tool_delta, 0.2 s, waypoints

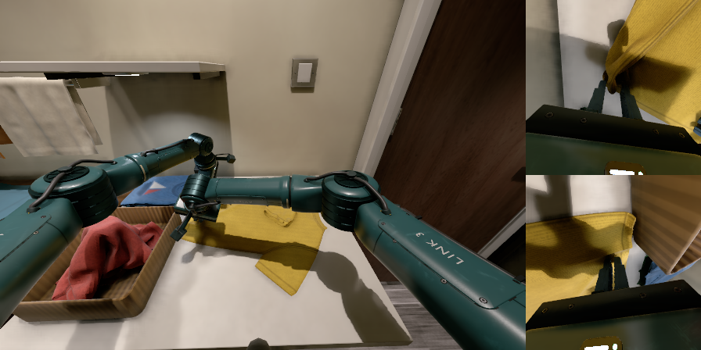R -204 407 406, -29 84 45, -95 -32 -1, 6. L -192 400 563, 0 96 27, 1 27 -96, 27. Base. Head -1 31. Camera 427, 0 52 85, 100 0 0

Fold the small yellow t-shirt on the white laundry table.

R504496507501501500503 L500499501500500500500 B500500500
